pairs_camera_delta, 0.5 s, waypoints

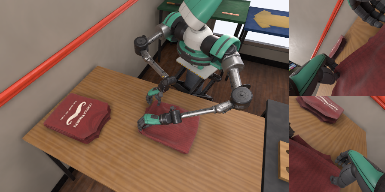R 64 49 1189, 11 75 66, -90 -21 38, 43, tips 15 18 124, 21 76 125, 4 76 125, -13 76 121, -28 78 110. L -11 183 1069, -49 69 53, 84 54 7, 0, tips 13 -44 123, 21 -59 126, 4 -57 126, -12 -50 121, -28 -53 109. Base. Camera 1746, -3 -67 -74

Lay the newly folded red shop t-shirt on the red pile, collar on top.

R: position x=+0 y=+5 z=+5 rotation rx=-0.1 ry=+0.0 rz=+0.1 grip=-1 thumb thumb_x=+0 thumb_y=+0 thumb_z=+0 index index_x=+0 index_y=+0 index_z=+0 middle middle_x=+0 middle_y=+0 middle_z=+0 ring ring_x=+0 ring_y=-1 ring_z=+0 little little_x=+0 little_y=-1 little_z=+0 | L: position x=-1 y=+0 z=+0 rotation rx=-0.1 ry=+0.6 rz=-0.5 thumb thumb_x=+3 thumb_y=-12 thumb_z=-5 index index_x=-1 index_y=+11 index_z=-5 middle middle_x=+1 middle_y=+5 middle_z=-2 little little_x=+0 little_y=+0 little_z=+0 | base forward=+0 left=+0 turn_left=+0.0
